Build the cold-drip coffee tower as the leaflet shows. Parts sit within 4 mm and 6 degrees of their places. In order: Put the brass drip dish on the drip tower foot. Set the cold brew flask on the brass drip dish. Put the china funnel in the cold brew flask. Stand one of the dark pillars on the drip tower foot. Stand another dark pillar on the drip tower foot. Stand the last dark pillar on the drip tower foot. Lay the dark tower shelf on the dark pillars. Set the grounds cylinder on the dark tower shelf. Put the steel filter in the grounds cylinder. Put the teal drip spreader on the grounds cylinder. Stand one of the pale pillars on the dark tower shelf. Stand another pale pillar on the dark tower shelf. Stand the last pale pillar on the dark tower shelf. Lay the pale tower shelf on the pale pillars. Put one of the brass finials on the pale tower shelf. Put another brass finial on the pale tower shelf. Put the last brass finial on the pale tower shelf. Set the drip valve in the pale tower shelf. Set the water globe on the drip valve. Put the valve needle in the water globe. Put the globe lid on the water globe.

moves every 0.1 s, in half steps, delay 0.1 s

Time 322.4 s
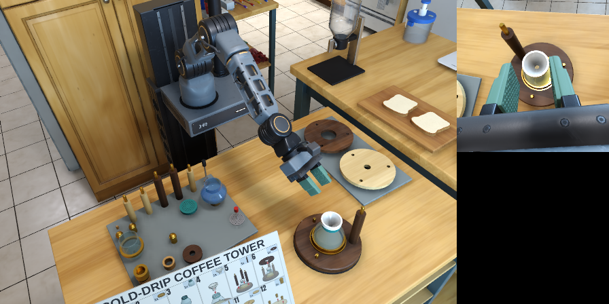C544 R549688409559559444431500428039e482618503

R391510541503504503500
R390510539503504503500
R391508541501504502500
R391508541503504500500
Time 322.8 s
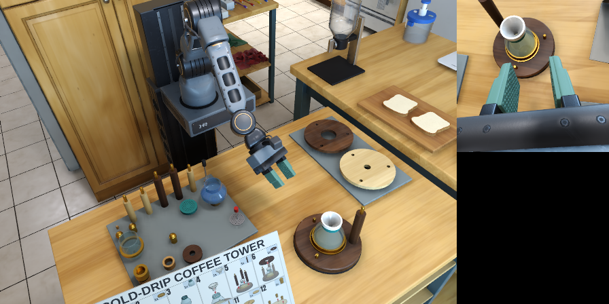C544 R526689418556560443429500430039e472608510

R391508541504504502500
R391510538
R393508537501504502500
R390508539501504502500
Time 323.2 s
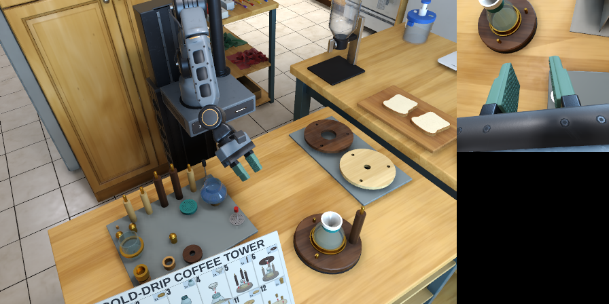C544 R501691428554561442426501432039e462602516

R390508539501504502500
R393508540501504502500
R391508538503504503500
R390508539503504503500
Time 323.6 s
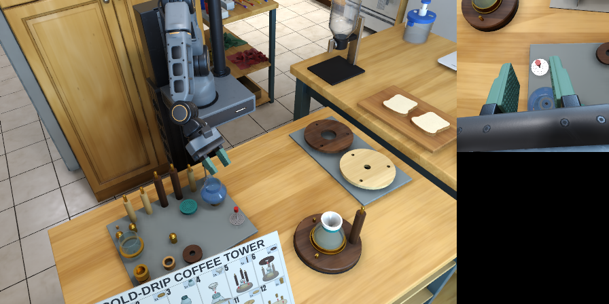C544 R479692436552562441424501435039e454599522

R390508539
R393508540501504502500
R400508536503504500500
R418506529503504500500
